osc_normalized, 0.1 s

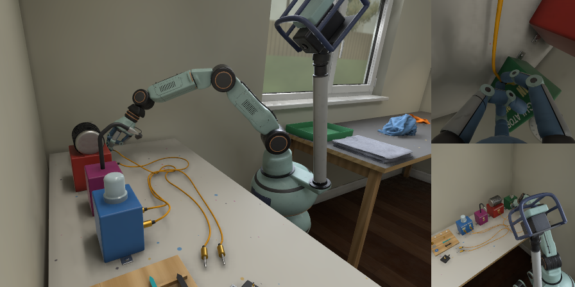R 664 -267 853, 60 -2 -80, 80 -2 60, 15, tips 0 29 101, 9 -2 141, -9 -1 141. Base. Camera 833 854 1243, -50 -81 -32, -86 51 4

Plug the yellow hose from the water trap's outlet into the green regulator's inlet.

[0.000, 0.000, 0.000, 0.000, 0.000, 0.000, 0.80, 0.000, 0.000, 0.000, 0.063, 0.015, 0.035, -0.071, 0.021, 0.039, -0.002, 0.000, -0.001]
